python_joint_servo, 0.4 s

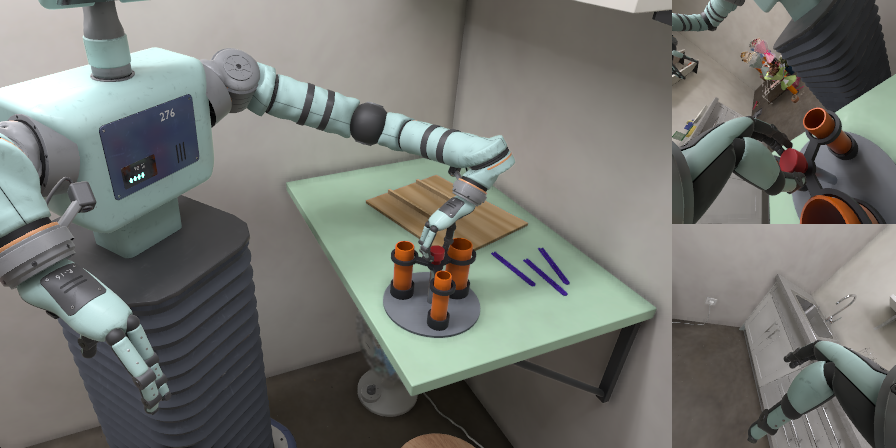R joints 49 94 -23 120 109 -91 71, 444 -343 358, 0 0 -100, 100 0 0, 81, tips 13 -10 103, 18 89 104, 3 90 105. L joints 52 49 -34 64 141 -120 -51, 501 286 136, -1 -1 -100, 34 94 -1, 34, tips 13 -16 105, 21 -63 106, 6 -63 105. Torso joints 309. Base. Camera 790 -504 721, -47 70 -54, 84 55 -1
right.servo_j([0.850, 1.639, -0.396, 2.089, 1.897, -1.587, 1.234])
right.gripper.move(0.081)
right.move_thumb(0.013, -0.010, 0.103)
right.move_index(0.018, 0.089, 0.104)
right.move_middle(0.003, 0.090, 0.105)
left.servo_j([0.910, 0.861, -0.595, 1.122, 2.465, -2.088, -0.896])
left.gripper.move(0.034)
left.move_thumb(0.013, -0.016, 0.105)
left.move_index(0.021, -0.063, 0.106)
left.move_middle(0.006, -0.063, 0.105)
torso.move(0.309)
base.move(0.000, 0.000, 0.000)

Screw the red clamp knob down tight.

right.servo_j([0.851, 1.636, -0.397, 2.087, 1.896, -1.589, 1.234])
left.servo_j([0.639, 1.028, -0.472, 1.561, 1.982, -1.396, -0.336])
left.gripper.move(0.036)
left.move_thumb(0.012, -0.015, 0.105)
left.move_index(0.020, -0.064, 0.105)
left.move_middle(0.006, -0.064, 0.105)
